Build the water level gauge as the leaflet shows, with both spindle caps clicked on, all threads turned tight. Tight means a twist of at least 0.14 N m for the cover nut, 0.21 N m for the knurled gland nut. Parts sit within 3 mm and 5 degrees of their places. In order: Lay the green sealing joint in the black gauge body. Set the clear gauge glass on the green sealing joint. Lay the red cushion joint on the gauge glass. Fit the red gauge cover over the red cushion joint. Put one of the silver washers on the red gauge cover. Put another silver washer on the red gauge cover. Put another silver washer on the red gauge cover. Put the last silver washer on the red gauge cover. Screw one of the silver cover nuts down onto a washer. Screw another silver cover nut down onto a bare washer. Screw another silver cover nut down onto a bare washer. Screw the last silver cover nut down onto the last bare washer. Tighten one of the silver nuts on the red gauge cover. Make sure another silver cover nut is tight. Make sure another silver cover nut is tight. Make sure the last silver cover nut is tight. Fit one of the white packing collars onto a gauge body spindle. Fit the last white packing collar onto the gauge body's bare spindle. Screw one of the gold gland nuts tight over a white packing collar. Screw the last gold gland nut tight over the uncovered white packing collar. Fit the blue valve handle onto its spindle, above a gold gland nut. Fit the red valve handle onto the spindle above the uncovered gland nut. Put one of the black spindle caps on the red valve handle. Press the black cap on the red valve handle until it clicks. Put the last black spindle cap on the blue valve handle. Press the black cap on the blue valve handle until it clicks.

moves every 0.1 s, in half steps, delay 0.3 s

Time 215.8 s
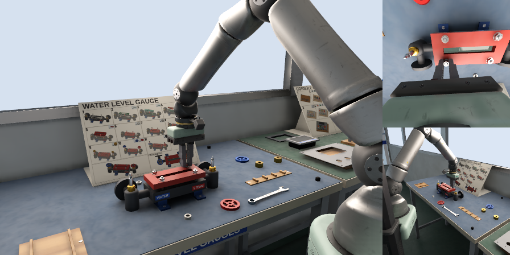C514 R497584459500600500410500456012e544470405

R500498500500616500500
R500498500500614500500
R500498500500614500500e478508482
R500498500500614500500
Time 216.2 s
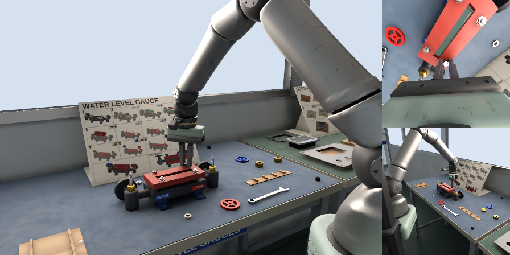C514 R497584459500600500409500541012e538470400

R500498500500602500500
R500498500500588500500
R500498500500570500500
R500498500500550500510
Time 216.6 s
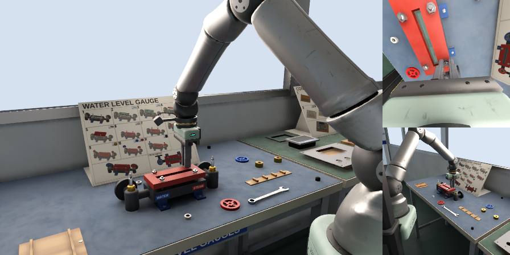C514 R497584459500600500474500597012e532472395

R500498500500526500509
hold
hold
R500502500500494500500
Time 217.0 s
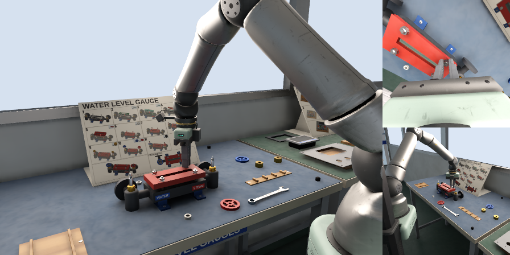C514 R497584459500600500528500596020e528474392

R500502500500466500500
R500500500500432500500
R502498500500408500500
R500500500500392500500
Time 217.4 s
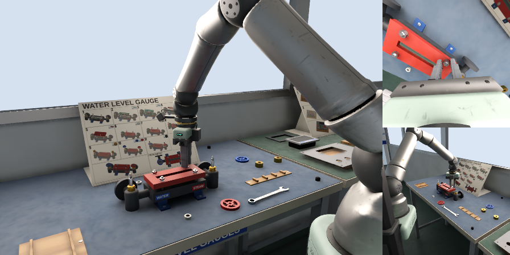C514 R497584459500600500530500595021e528474392

R500500500500386500500
R500500500500386500500
R500500500500386500500
R500500500500384500500
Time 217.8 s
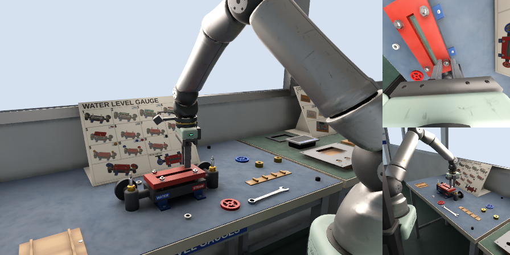C514 R497584459500600500465500594021e533472395

R500500500500384500500
R500500500500386500500
R500500500500386500500
R500500500500384500500e531498529
